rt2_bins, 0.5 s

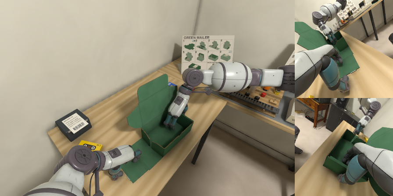R 621 -188 26, 0 -8 -100, 8 99 -8, 51, tips 21 22 153, 30 94 154, 6 93 154. L 642 140 11, 0 -15 -99, 9 98 -15, 34, tips 23 -21 139, 23 -96 142, 8 -54 93. Base. Camera 398 292 615, 51 -57 -64, -74 -67 0

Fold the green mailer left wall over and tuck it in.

0 128 128 128 128 128 128 141 128 129 128 128 128 128 128 128 128 127 113 129 128 128 128 176 128 129 129 128 128 128 128 128 128 128 128 128
